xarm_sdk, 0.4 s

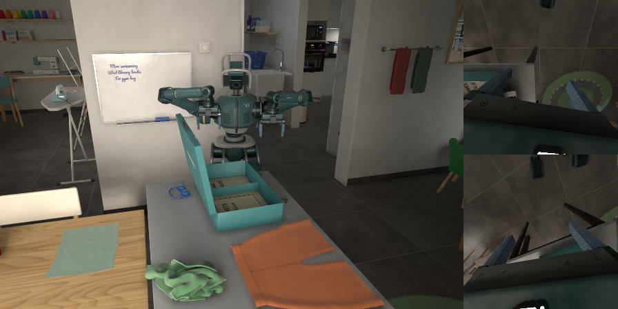R 379 -174 1002, 0 0 -100, 0 100 0, 110. L 471 178 982, 0 0 -100, 0 100 0, 110. Base. Camera 2236 -108 1550, -93 3 -36, 4 100 0
right.set_servo_cartesian([378.6, -174.2, 1001.7, 180.0, 0.0, 180.0])
right.set_gripper_position(850)
left.set_servo_cartesian([470.9, 177.8, 982.4, 180.0, 0.0, -180.0])
left.set_gripper_position(850)
base.move(0.0, 0.0, 0.0)

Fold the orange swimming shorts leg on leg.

right.set_servo_cartesian([378.5, -173.9, 1001.8, 180.0, 0.0, 180.0])
left.set_servo_cartesian([470.9, 178.2, 982.4, 180.0, 0.0, -180.0])
base.move(2.0, 51.4, -4.5)
